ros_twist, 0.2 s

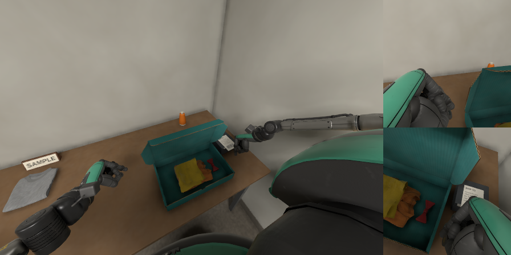R 334 -410 168, -21 36 -91, 96 -7 -25, 0, tips 21 44 81, 18 46 124, 6 44 75, -10 40 66, -23 39 60. L 400 76 272, 29 -60 -75, -95 -13 -27, 0, tips 21 -44 80, 17 -48 124, 6 -44 74, -10 -40 66, -22 -39 60. Base. Head -26 41. Camera 78 -37 689, 67 -33 -66, -43 -90 0

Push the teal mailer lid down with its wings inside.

right_twist: {linear: {x: 0.058, y: -0.067, z: 0.060}, angular: {x: 0.27, y: 0.06, z: -0.20}}
right_gripper: {position: 0.000}
right_thumb: {thumb_x: 0.000, thumb_y: 0.000, thumb_z: 0.000}
right_index: {index_x: 0.000, index_y: 0.007, index_z: 0.003}
right_middle: {middle_x: 0.000, middle_y: 0.000, middle_z: 0.000}
right_ring: {ring_x: 0.000, ring_y: 0.000, ring_z: 0.000}
right_little: {little_x: 0.000, little_y: 0.000, little_z: 0.000}
left_twist: {linear: {x: 0.044, y: -0.008, z: -0.008}, angular: {x: -0.19, y: 0.28, z: -0.07}}
left_gripper: {position: 0.000}
left_thumb: {thumb_x: 0.000, thumb_y: 0.000, thumb_z: 0.000}
left_index: {index_x: 0.000, index_y: 0.000, index_z: 0.000}
left_middle: {middle_x: 0.000, middle_y: 0.000, middle_z: 0.000}
left_ring: {ring_x: 0.000, ring_y: 0.000, ring_z: 0.000}
left_little: {little_x: 0.000, little_y: 0.000, little_z: 0.000}
cmd_vel: {linear: {x: 0.000, y: 0.000}, angular: {z: 0.00}}
head: {pan: 0.00, tilt: 0.00}
